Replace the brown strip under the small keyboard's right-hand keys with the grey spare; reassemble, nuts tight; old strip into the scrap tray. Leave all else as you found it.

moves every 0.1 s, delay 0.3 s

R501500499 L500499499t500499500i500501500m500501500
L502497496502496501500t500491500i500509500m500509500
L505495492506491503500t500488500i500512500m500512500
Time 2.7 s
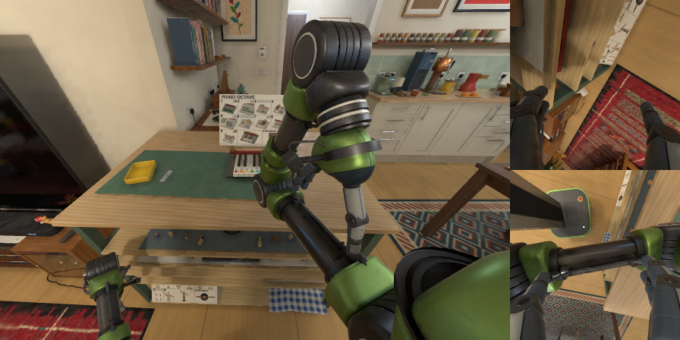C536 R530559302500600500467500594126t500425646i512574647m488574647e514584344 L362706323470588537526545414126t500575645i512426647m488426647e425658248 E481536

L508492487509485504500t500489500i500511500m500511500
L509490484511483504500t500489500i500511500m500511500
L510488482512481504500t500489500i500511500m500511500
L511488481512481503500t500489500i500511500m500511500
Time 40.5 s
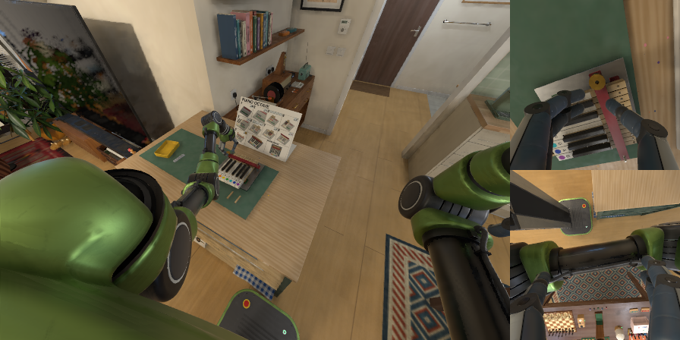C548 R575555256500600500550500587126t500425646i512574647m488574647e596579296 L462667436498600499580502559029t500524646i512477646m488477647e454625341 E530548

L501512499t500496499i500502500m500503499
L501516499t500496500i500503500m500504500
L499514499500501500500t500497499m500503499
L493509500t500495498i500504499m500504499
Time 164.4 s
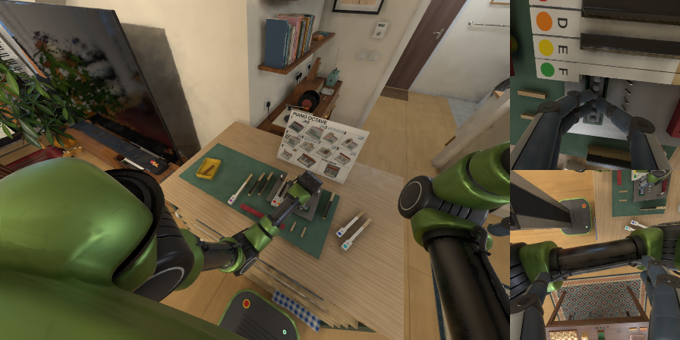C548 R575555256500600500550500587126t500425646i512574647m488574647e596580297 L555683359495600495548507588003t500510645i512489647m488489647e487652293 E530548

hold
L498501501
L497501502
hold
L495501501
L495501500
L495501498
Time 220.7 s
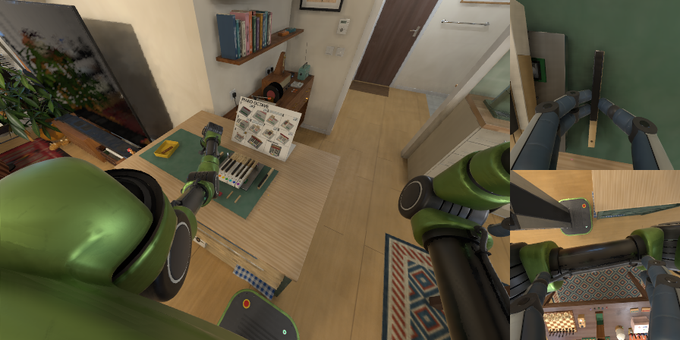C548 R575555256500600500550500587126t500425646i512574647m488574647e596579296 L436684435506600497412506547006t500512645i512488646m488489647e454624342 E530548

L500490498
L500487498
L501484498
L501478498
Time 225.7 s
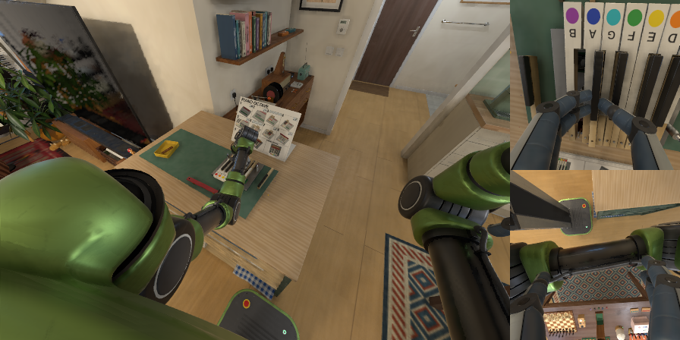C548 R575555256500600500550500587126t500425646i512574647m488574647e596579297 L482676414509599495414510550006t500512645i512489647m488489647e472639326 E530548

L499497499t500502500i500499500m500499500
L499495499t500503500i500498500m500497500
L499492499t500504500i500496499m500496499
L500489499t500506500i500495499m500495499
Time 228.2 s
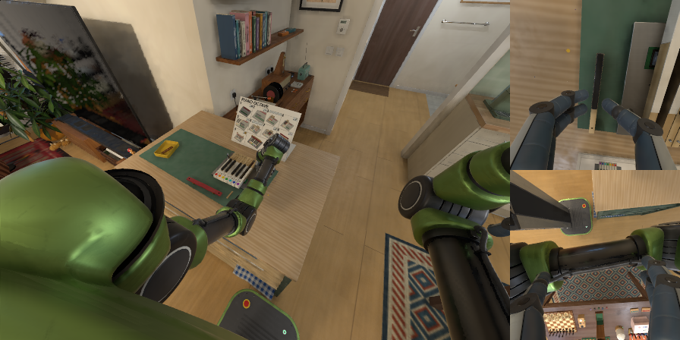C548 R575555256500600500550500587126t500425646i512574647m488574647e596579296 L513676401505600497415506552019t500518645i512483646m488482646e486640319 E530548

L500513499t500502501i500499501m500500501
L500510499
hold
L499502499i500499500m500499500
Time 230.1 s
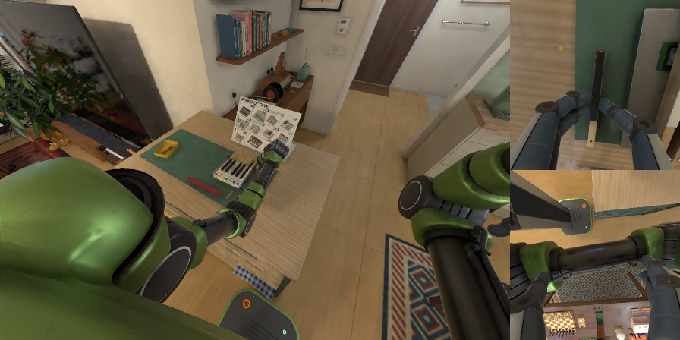C548 R575555256500600500550500587126t500425646i512574647m488574647e596579296 L514684401505600497415506553006t500512644i512489646m488489646e485641318 E530548

L499488499
L499484499
L499479499
L498473500
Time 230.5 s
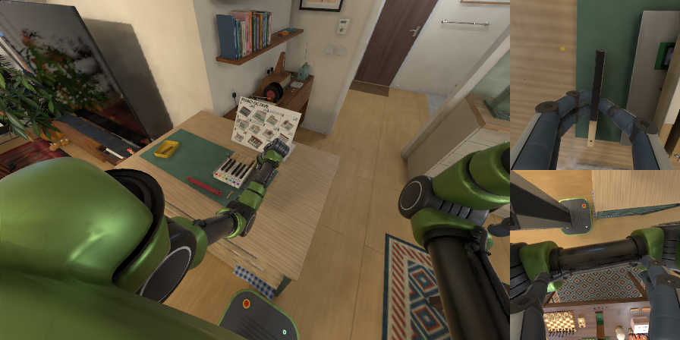C548 R575555256500600500550500587126t500425646i512574647m488574647e596579296 L514682401505600497415506553006t500512644i512489646m488489646e485641318 E530548

L492469502500499500500
L483467506499499501500
L471472510499498501500
L461481515499498501500
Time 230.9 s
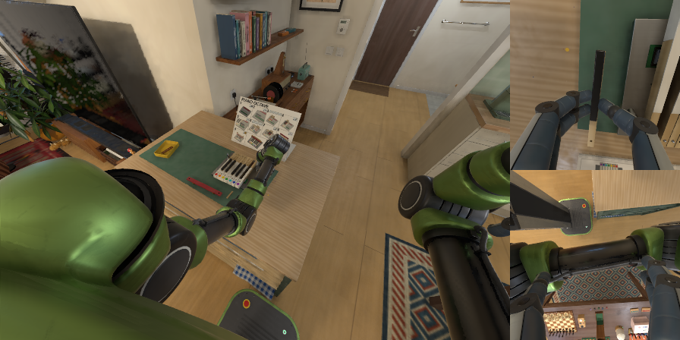C548 R575555256500600500550500587126t500425646i512574647m488574647e596579296 L513674401505600497415506553006t500512644i512489646m488489646e486639320 E530548

L456491516499497501500
L457497516499497501500
L463502514
L469505512499498500500
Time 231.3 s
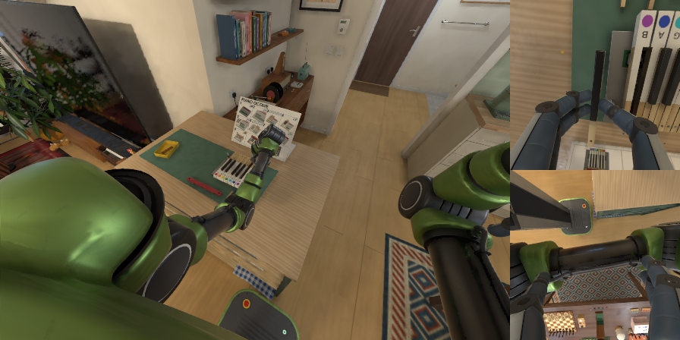C548 R575555256500600500550500587126t500425646i512574647m488574647e596579296 L505666405504600496414506551006t500512644i512489646m488489646e483638323 E530548

L478508508
L487510504
L495509501
hold
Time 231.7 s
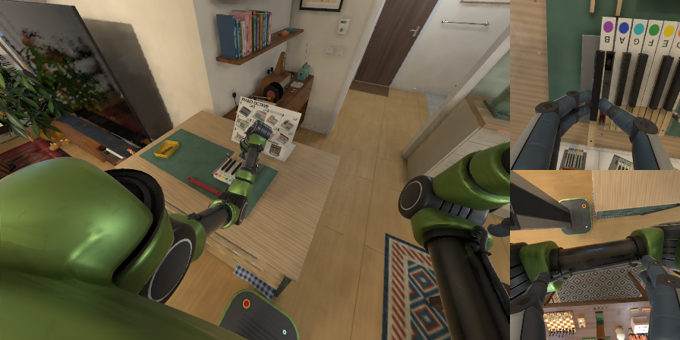C548 R575555256500600500550500587126t500425646i512574647m488574647e596579296 L492666410504600495413506549006t500512644i512489646m488489646e478637326 E530548

hold
hold
L499500498501500499500
L499502497501500497500
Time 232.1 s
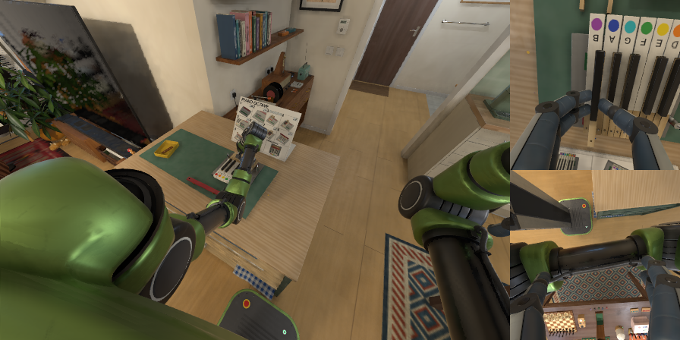C548 R575555256500600500550500587126t500425646i512574647m488574647e596579296 L488670412504600494412506548006t500512644i512489646m488489646e477637327 E530548

L498503497
L499503498500500498500
hold
hold
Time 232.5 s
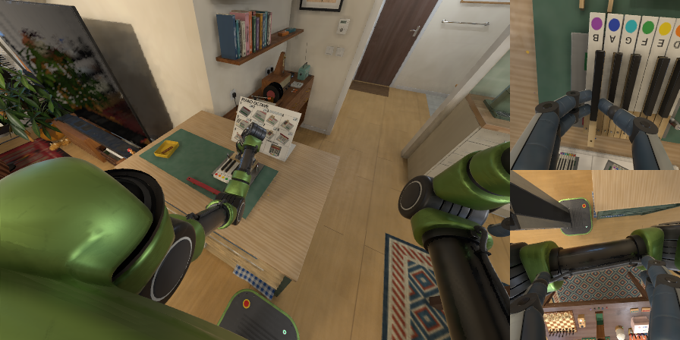C548 R575555256500600500550500587126t500425646i512574647m488574647e596579296 L488670411506600495413508548006t500512644i512489646m488489646e476638326 E530548

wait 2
L500500498
L500501498
L500503498
L500504499
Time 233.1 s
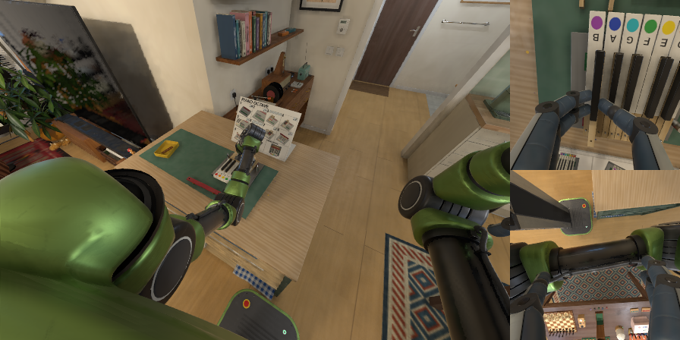C548 R575555256500600500550500587126t500425646i512574647m488574647e596579296 L488671411507600495413509548006t500512644i512489646m488489646e476638326 E530548

L500506499
L500507499501500499500
L500507498
L499506498502500499500
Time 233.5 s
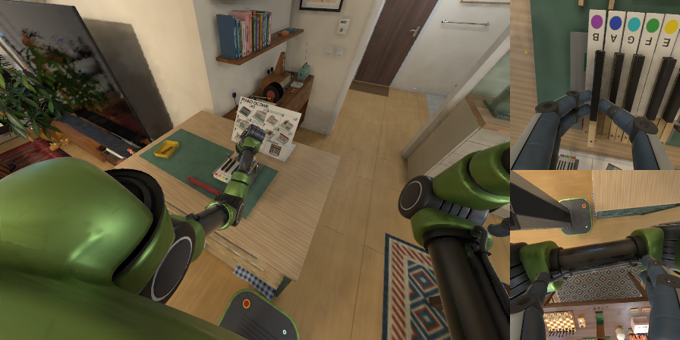C548 R575555256500600500550500587126t500425646i512574647m488574647e596579296 L488673411507600495413509548006t500512644i512489646m488489646e476638325 E530548

L499505498502500499500t500490496m500510495
L500504499
L500502499
hold
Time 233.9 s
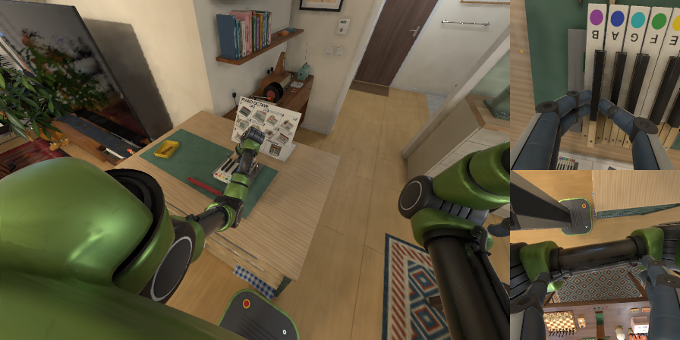C548 R575555256500600500550500587126t500425646i512574647m488574647e596579296 L488675411508600496413509548006t500512644i512489646m488489646e475639324 E530548

hold
Lt500495498i500505498m500505498
L499498499t500501500i500501500m500501500
L499497499t500502500i500499500m500499500
L499495499t500503500i500497500m500498500
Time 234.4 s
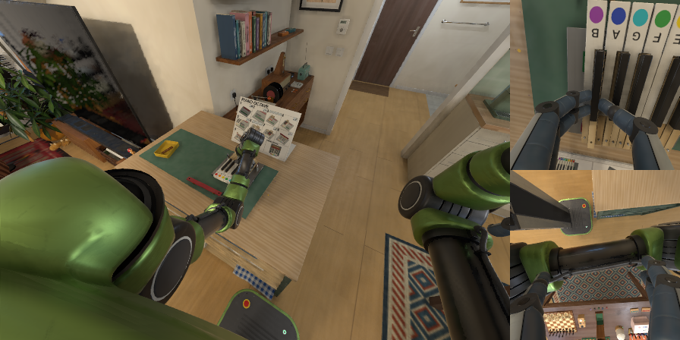C548 R575555256500600500550500587126t500425646i512574647m488574647e596579296 L488676411509600497413509548006t500512644i512489646m488489646e475640324 E530548

L499492499t500503500i500497500m500497500
L500489499501499499500t500503500
L500486503503495497500
L499485508506489493500i500498500m500498500
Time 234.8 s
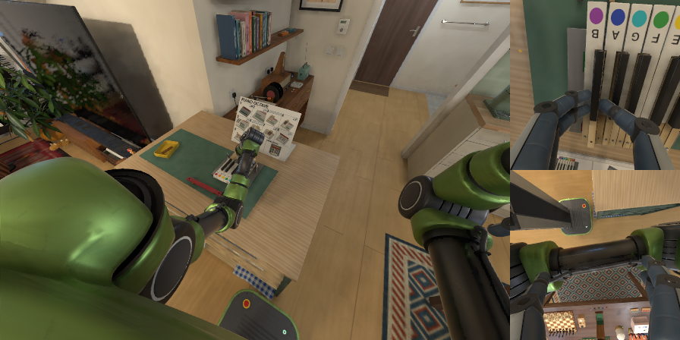C548 R575555256500600500550500587126t500425646i512574647m488574647e596579296 L488675411509600497413509548010t500514644i512486646m488487646e475640324 E530548

L497486516510481489500t500501501
L494488521513475485500t500502501i500498500m500498500
L491489525514470483500
L488490527515467481500
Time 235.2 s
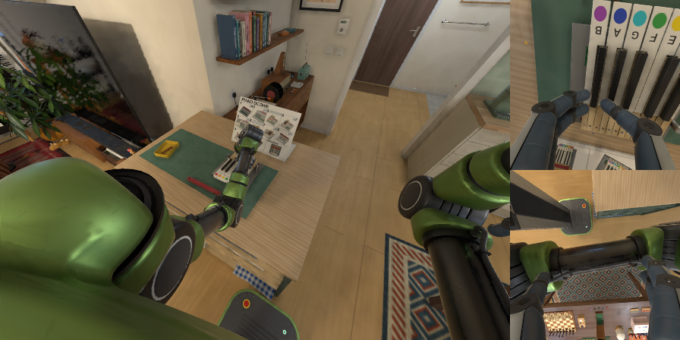C548 R575555256500600500550500587126t500425646i512574647m488574647e596579296 L488671413514599502410511542015t500516644i512484646m488484646e474639325 E530548

L485490527515466481500
L482489527515466481500
L478488525514466481500
L475488524513465481500
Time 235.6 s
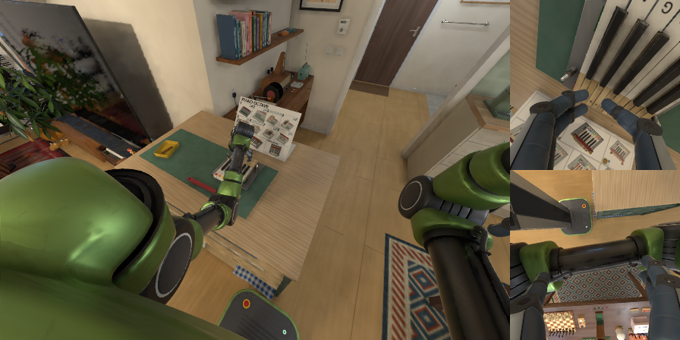C548 R575555256500600500550500587126t500425646i512574647m488574647e596579296 L485667423528592527404526510018t500518645i512483646m488483646e471639326 E530548

L472488522512465481500
L469488520512465481500
L465488518511464482500
L463488515510464482500
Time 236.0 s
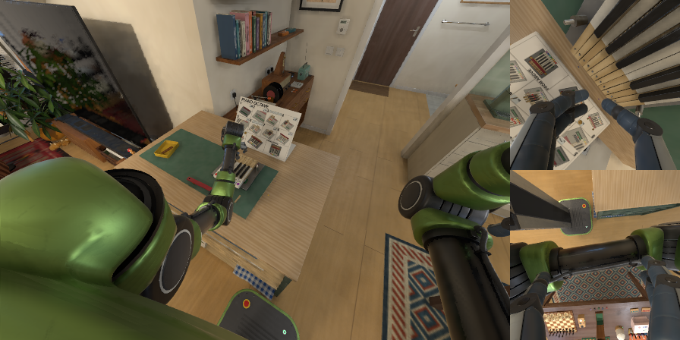C548 R575555256500600500550500587126t500425646i512574647m488574647e596579296 L478663433531578554415548478018t500518645i512483646m488483646e466640326 E530548

L461488512510464481500
L459489509510464481500
L458490506509464481500
L456492503507464481500
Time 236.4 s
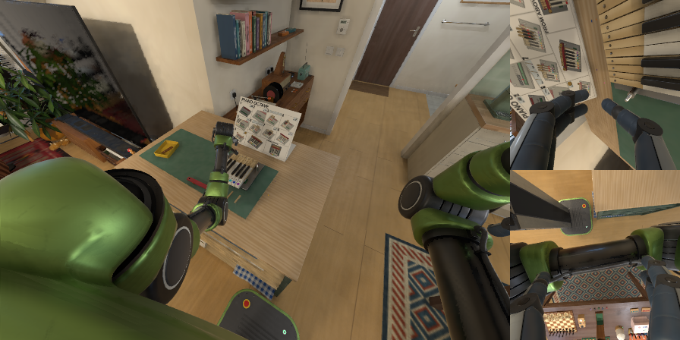C548 R575555256500600500550500587126t500425646i512574647m488574647e596579296 L465659440518564574444569454018t500518645i512483646m488483646e462641325 E530548

L455494499507464481500
L455496496506464481500
L455497493506464481500
L457498490505464480500
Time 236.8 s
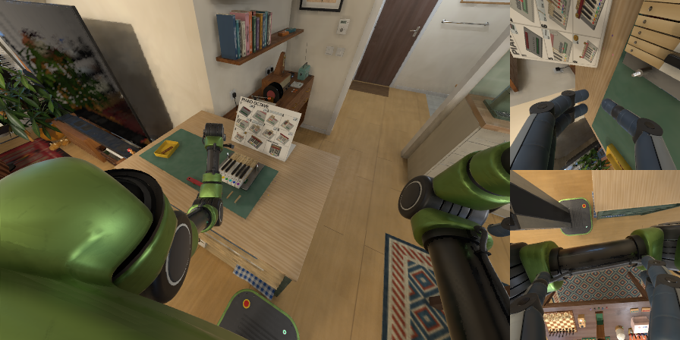C548 R575555256500600500550500587126t500425646i512574647m488574647e596579296 L448656443494554584489584446018t500518645i512483646m488483646e456641324 E530548

L457500487505464480500
L459502484504464479500
L461504481503464479500
L463506478502464479500
